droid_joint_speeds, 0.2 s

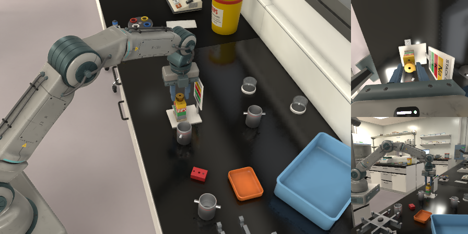R joints 3 47 4 66 -2 67 120, 700 -1 109, 0 2 -100, 88 -48 -1, 37. Torso joints 499. Camera 95 -659 937, 46 52 -72, 74 -67 -1

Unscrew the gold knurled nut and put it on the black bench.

[-0.28, 0.00, -0.52, 0.01, 0.40, 0.00, 1.92, 0.67, 0.000]
